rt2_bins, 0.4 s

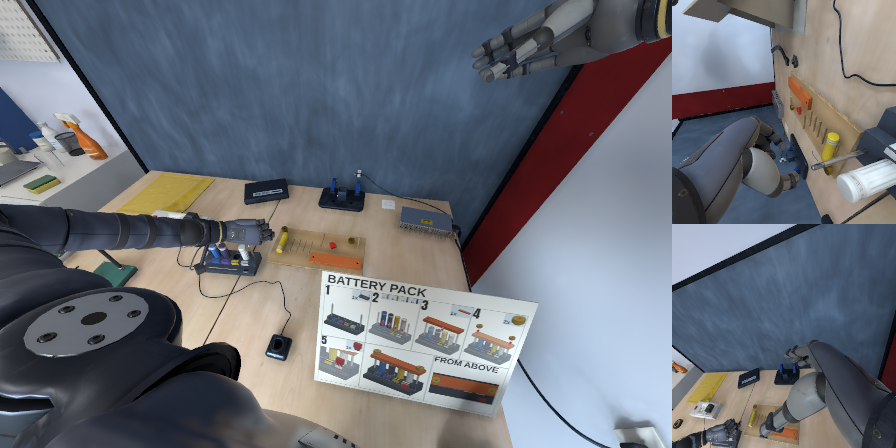R 561 38 610, -16 80 -57, 98 20 0, 96, tips 15 -12 123, 21 106 124, 4 106 125, -13 107 122, -28 104 102. L 451 483 130, 79 19 -59, -24 97 -1, 22, tips 15 -21 124, 15 -73 125, 7 -43 74, -10 -40 66, -21 -39 59. Base. Head 29 46. Camera 122 39 683, 61 33 -72, 48 -88 0

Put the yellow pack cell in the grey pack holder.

0 128 128 128 128 128 128 0 128 128 128 128 128 128 128 128 128 128 128 128 128 128 128 145 117 85 130 126 143 197 128 128 128 128 128 128 128 128 128 128 128 128 128 128 128 128 128 128 128 128
